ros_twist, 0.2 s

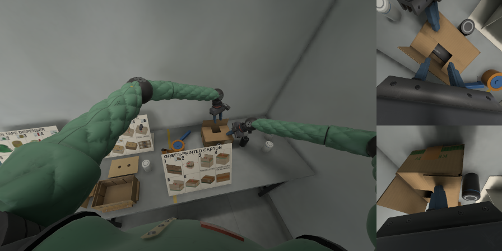R 786 -254 900, 21 53 -82, -92 -17 -35, 0. L 844 -165 986, -16 -18 -97, -62 78 -4, 43. Base. Camera 146 1 1673, 67 6 -74, 9 -100 0

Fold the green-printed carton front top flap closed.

right_twist: {linear: {x: 0.000, y: 0.000, z: 0.000}, angular: {x: 0.00, y: 0.00, z: 0.00}}
right_gripper: {position: 0.000}
left_twist: {linear: {x: 0.057, y: -0.012, z: 0.010}, angular: {x: -0.31, y: 0.20, z: 1.76}}
left_gripper: {position: 0.043}
cmd_vel: {linear: {x: 0.000, y: 0.000}, angular: {z: 0.00}}
